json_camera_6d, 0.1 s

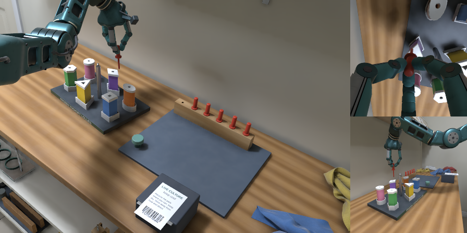R -197 -236 1103, 3 75 66, -89 32 -33, 9, tips 0 -12 152, 12 7 152, -10 6 152. Base. Camera 711, 10 -79 -61
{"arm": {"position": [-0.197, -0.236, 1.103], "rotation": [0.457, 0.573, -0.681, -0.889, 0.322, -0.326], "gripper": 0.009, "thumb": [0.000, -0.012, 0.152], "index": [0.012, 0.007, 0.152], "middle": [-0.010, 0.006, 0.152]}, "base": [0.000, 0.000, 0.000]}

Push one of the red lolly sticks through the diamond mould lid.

{"arm": {"position": [-0.218, -0.238, 1.110], "rotation": [0.464, 0.578, -0.671, -0.885, 0.322, -0.335], "gripper": 0.000, "thumb": [0.000, -0.002, 0.147], "index": [-0.001, -0.001, 0.145], "middle": [0.004, -0.002, 0.144]}, "base": [0.000, 0.000, 0.000]}
